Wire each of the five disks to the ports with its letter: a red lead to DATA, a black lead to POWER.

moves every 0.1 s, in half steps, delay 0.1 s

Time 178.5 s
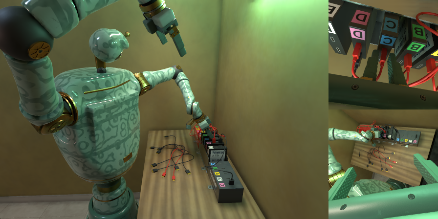C520 R507505406539578550546531416110e435495338 L567634493554584500499501600019e516545548

L498496499
L487478500
L474456502
L458432499e416594562
L449418496499500502500e411618550
L446420500494494506500e433586525
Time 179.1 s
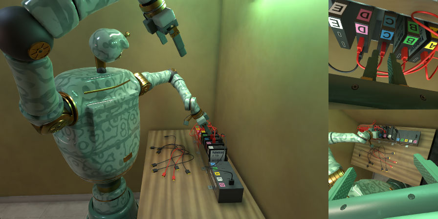C520 R507505406539578550546531416110e435495338 L563628493554584500499501600019e506555556

L450436499489486513500e465542512
L463466497486480519500e488514505
L477490495481478521500e501498498
L482502497480476523500e502494501
L483506495480476523500
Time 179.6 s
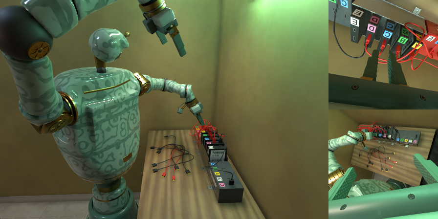C520 R507505406539578550546531416110e435495338 L551613492543590496486511598019e496567559

L483504493481476521500
L483504493481474521500
L483502495481472519500
L483502495481470519500
L483504495482470517500
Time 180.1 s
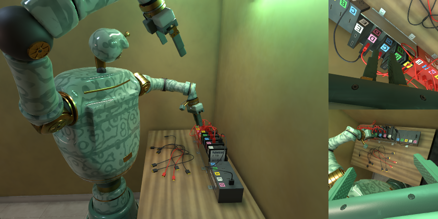C520 R507505406539578550546531416110e435495338 L548614490528595488463522590019e496567559

L483504493482470517500
L485504493483472515500
L485504493483472515500
L483508493483470515500
L483510493483470515500
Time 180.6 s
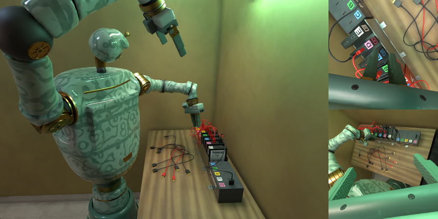C520 R507505406539578550546531416110e435495338 L543615489517596478435528571019e493570560

L486514491483470514500
L488518492481468513500
L486520491482468511500
L486520491480470510500
L486520491478472510500
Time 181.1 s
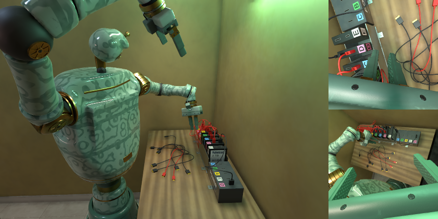C520 R507505406539578550546531416110e435495338 L540619487513593467415528544019e487576560

L484522491476472511500
L484524491476472511500
L485524489476472509500
L485524489474474509500e439552481
L483526488472476508540e433554475
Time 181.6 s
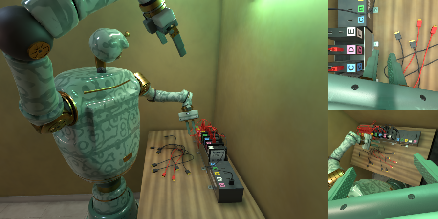C520 R507505406539578550546531416110e435495338 L536624485514587453405526518019e474587559

L481530488472476508540e428554469
L479534487472476508540
L473544485470478509517
L469554484468478509500
L469566484468480507500
